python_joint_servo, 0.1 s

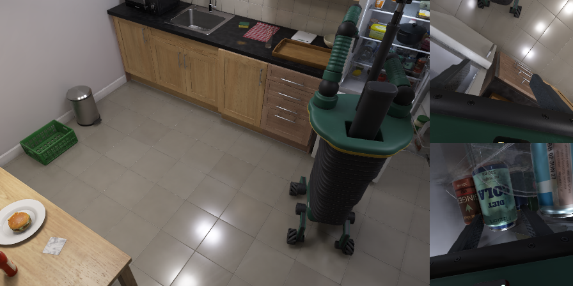R joints -7 77 -17 45 103 -58 -62, 760 -434 339, 39 -90 -17, 92 40 -1, 69. L joints -13 25 1 72 0 83 14, 525 86 473, 0 0 -100, 0 100 0, 110. Torso joints 720. Base. Camera -1538 515 1513, 70 15 -70, 20 -98 -1
right.servo_j([-0.116, 1.337, -0.305, 0.782, 1.793, -1.021, -1.075])
right.gripper.move(0.069)
left.servo_j([-0.226, 0.434, 0.016, 1.251, -0.007, 1.455, 0.241])
left.gripper.move(0.110)
torso.move(0.720)
base.move(0.000, 0.000, 0.000)

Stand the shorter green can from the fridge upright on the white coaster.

right.servo_j([-0.096, 1.354, -0.303, 0.752, 1.789, -1.009, -1.086])
